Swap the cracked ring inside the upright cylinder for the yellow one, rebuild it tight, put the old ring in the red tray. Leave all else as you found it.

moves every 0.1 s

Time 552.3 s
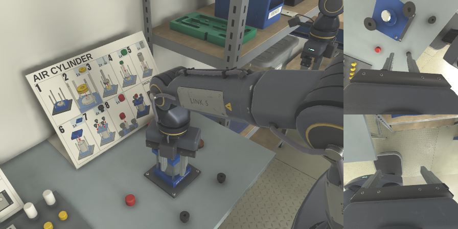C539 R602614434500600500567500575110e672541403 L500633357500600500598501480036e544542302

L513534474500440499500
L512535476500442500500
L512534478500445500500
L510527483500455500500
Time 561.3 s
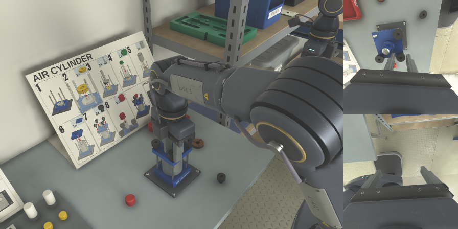C539 R602614434500600500567500575110e672541403 L499632372500600500569500427030e536546308

L501500499500438500500
L501499499500439500500
L501499499500439500500
L501499500500439500500
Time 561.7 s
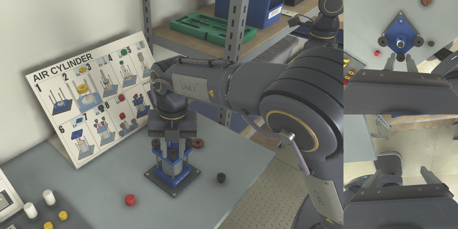C539 R602614434500600500567500575110e672541403 L499632372500600500600500508030e538545310

L500499500500438500500
L500499499500439500500
L501500499500440500500
L501500499500439500500
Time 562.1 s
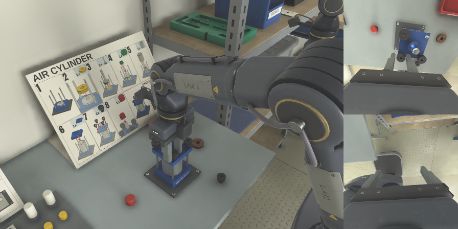C539 R602614434500600500567500575110e672541403 L499632372500600500555500583030e541543313

L501499499500439500500
L500499499500439500500
L501499500500438500500
L501500500500439500500
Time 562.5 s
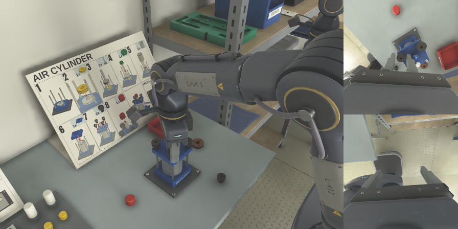C539 R602614434500600500567500575110e672541403 L499632372500600500469500595030e544542315

L501500499501440500500
L500499499500438500500
L500499499500439500500
L501499500500439500500
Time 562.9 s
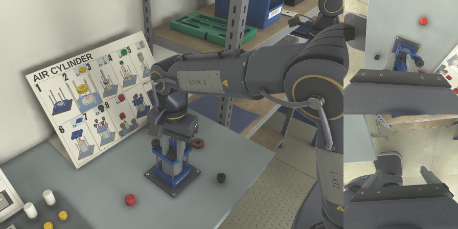C539 R602614434500600500567500575110e672541403 L499632372500600500406500535030e547542318

L501499499500443500470
L501499499500463500500
L500500499500486500500
hold
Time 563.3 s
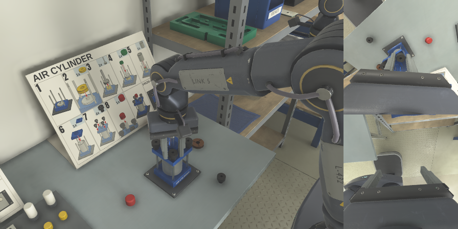C539 R602614434500600500567500575110e672541403 L499632372500600500402500481024e549541321

hold
hold
L501500499500504500500
L501500499500525500500
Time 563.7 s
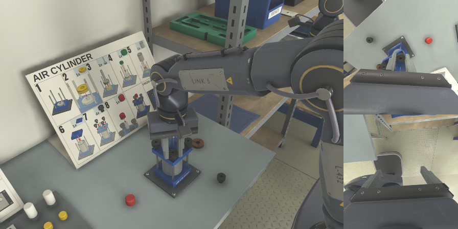C539 R602614434500600500567500575110e672541403 L499632372500600500401500483024e549541321

L501500499500548500500
L501500499500560500500
L501500499500560500500
L501500499500562500500
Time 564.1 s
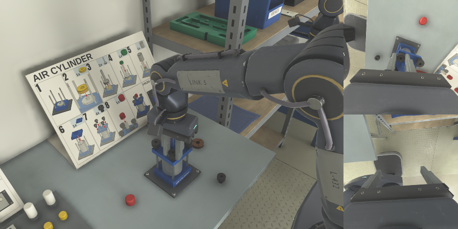C539 R602614434500600500567500575110e672541403 L499632372500600500418500557024e546542318

L501500499501562500500
L501500499501562500500
L501500499500561500500
L501500499500563500500
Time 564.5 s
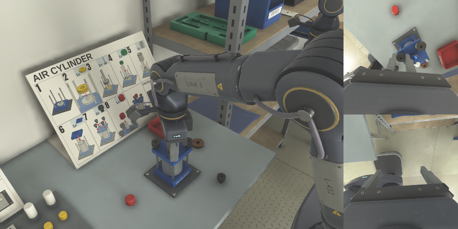C539 R602614434500600500567500575110e672541403 L499632372500600500493500600024e543543315

L501500499500562500500
L501500499500561500500
L501500499500561500500
L501500499500562500500
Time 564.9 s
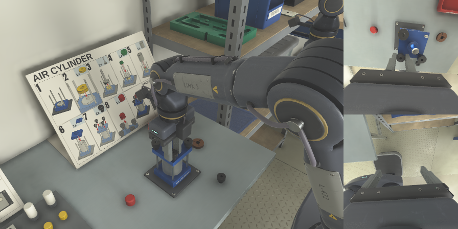C539 R602614434500600500567500575110e672541403 L499632372500600500574500567024e540544312

L501500499500561500500
L501500499500562500500
L501500499500562500500
L501500499500561500500
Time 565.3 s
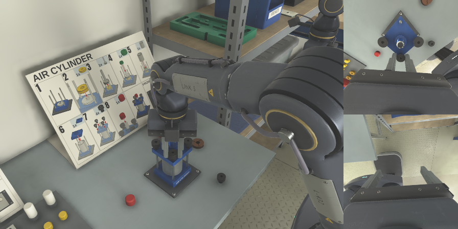C539 R602614434500600500567500575110e672541403 L499632372500600500599500485024e538545310

L501500499500562500500
L501500499500561500500
L501500499500563500500
L500500499500561500500
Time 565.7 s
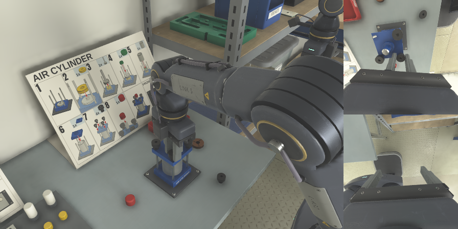C539 R602614434500600500567500575110e672541403 L499632372500600500549500413024e535547308

L500500499500562500500
L500500499500562500500
L500500499500558500500
L500500499500536500500
